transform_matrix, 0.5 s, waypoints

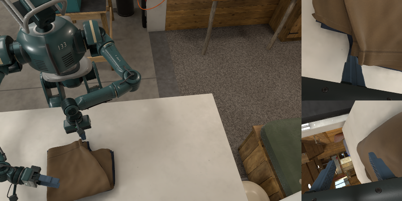R 671 -70 144, 39 87 -31, -13 -28 -95, 70. L 468 53 98, 19 1 -98, -2 -100 -2, 0. Base. Camera 1024 226 1086, -55 17 -82, 29 96 0
right matrix: 0.913 -0.131 0.386 0.671 -0.408 -0.283 0.868 -0.070 -0.005 -0.950 -0.312 0.144; gripper: 0.070
left matrix: 0.981 -0.018 0.193 0.468 -0.021 -1.000 0.013 0.053 0.193 -0.017 -0.981 0.098; gripper: 0.000
base: 0.000 0.000 0.000

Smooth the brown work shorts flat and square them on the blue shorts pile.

right matrix: 0.913 -0.132 0.386 0.671 -0.407 -0.282 0.868 -0.070 -0.005 -0.950 -0.312 0.144
left matrix: 0.994 -0.017 0.106 0.488 -0.018 -1.000 0.012 0.049 0.106 -0.014 -0.994 0.068
